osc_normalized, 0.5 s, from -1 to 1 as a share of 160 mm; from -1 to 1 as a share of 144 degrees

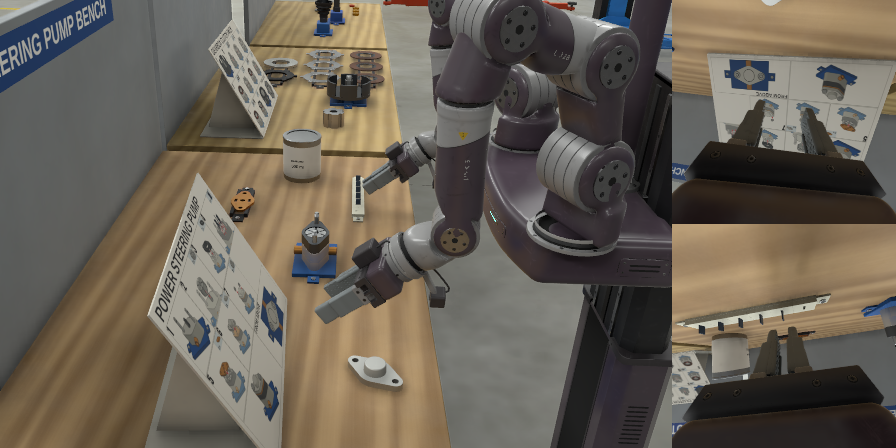R 346 -374 62, 77 -1 -64, 0 100 -1, 14. L 414 245 150, 75 -13 -65, 17 99 0, 52. Base. Camera 392 1104 729, 2 -89 -46, -100 -3 2

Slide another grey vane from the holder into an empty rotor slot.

[0.131, 0.013, -0.119, 0.000, 0.000, 0.000, 0.70, -0.002, 0.000, 0.001, 0.000, 0.000, 0.000, -0.10, 0.000, 0.000, 0.000]
